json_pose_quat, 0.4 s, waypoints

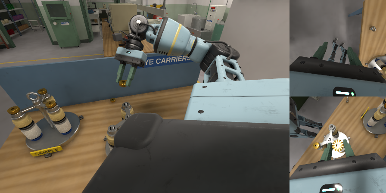R 371 -435 320, 5 61 -79, 100 -8 1, 35. L 398 253 316, 0 1 -100, 31 -95 -1, 64. Base. Head -66 38. Camera 123 -79 579, 32 -72 -61, -91 -41 0
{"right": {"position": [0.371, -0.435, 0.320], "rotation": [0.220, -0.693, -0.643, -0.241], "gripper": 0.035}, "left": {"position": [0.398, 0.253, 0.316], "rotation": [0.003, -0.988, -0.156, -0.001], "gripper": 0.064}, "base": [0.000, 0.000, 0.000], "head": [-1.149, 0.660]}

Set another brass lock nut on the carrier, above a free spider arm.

{"right": {"position": [0.370, -0.432, 0.274], "rotation": [0.247, -0.613, -0.720, -0.211], "gripper": 0.000}}
